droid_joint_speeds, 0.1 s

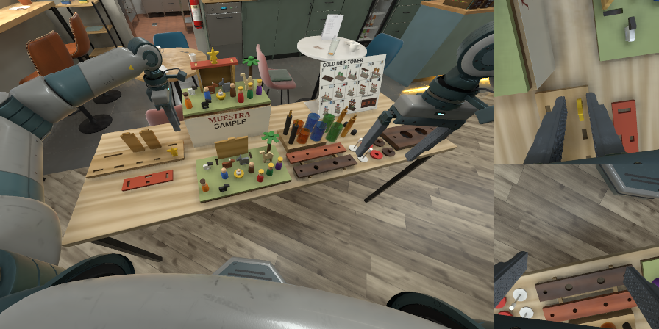R joints 91 65 -74 122 100 -104 59, 479 -352 280, 0 0 -100, 0 100 0, 128. L joints 83 52 -77 95 -94 97 -27, 633 355 192, 1 -1 -100, -93 -36 0, 27. Torso joints 661. Base. Camera 129 8 638, 60 7 -80, 11 -99 0

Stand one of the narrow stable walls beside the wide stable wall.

[0.00, 0.00, 0.00, 0.00, 0.00, 0.00, 0.00, 0.00, -0.05, 0.27, 0.04, -0.28, -0.03, -0.05, -0.55, 0.79, 0.000, 0.000, 0.000, 0.00]
